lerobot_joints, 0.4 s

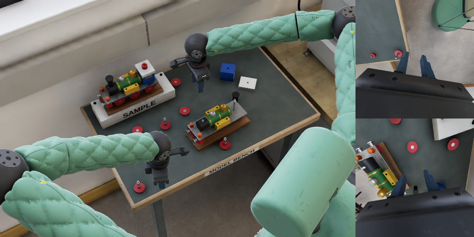R joints 93 57 -108 101 -92 75 -27, 778 -366 149, 0 0 -100, 95 -32 0, 46. L joints 115 21 -130 127 92 -52 151, 555 11 171, 1 0 -100, -82 58 -1, 31. Torso joints 802. Base. Camera -73 438 1552, 45 -37 -81, -67 -74 -4
{"right_j1.pos": 93.3, "right_j2.pos": 56.7, "right_j3.pos": -107.7, "right_j4.pos": 101.4, "right_j5.pos": -91.6, "right_j6.pos": 74.6, "right_j7.pos": -26.5, "right_grip.pos": 42, "left_j1.pos": 115.5, "left_j2.pos": 21.2, "left_j3.pos": -130.3, "left_j4.pos": 126.7, "left_j5.pos": 92.0, "left_j6.pos": -52.1, "left_j7.pos": 151.3, "left_grip.pos": 28, "t1.pos": 802.2, "forward.pos": 0.0, "left.pos": 0.0, "turn_left.pos": 0.0}

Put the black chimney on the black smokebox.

{"right_j1.pos": 93.7, "right_j2.pos": 64.7, "right_j3.pos": -108.3, "right_j4.pos": 101.2, "right_j5.pos": -91.8, "right_j6.pos": 74.8, "right_j7.pos": -29.6, "right_grip.pos": 42, "left_j1.pos": 115.6, "left_j2.pos": 21.4, "left_j3.pos": -130.2, "left_j4.pos": 126.7, "left_j5.pos": 92.2, "left_j6.pos": -52.2, "left_j7.pos": 150.9, "left_grip.pos": 28, "t1.pos": 800.6, "forward.pos": 0.0, "left.pos": 0.0, "turn_left.pos": 0.0}
